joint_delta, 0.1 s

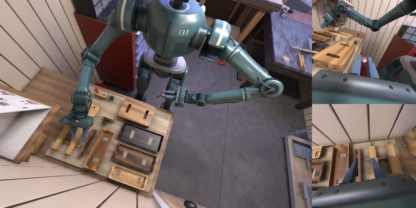R joints 36 33 -32 89 -151 66 21, 629 -260 90, 67 5 -74, 10 -99 3, 42. L joints 83 66 -135 131 -148 -22 14, 263 68 129, 8 -97 -21, -100 -8 0, 16. Torso joints 467. Base. Camera 682 63 828, -44 -2 -90, -30 95 12

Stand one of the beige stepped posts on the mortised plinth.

R524482503421499483500500 L500500501500500501500484 B500500500
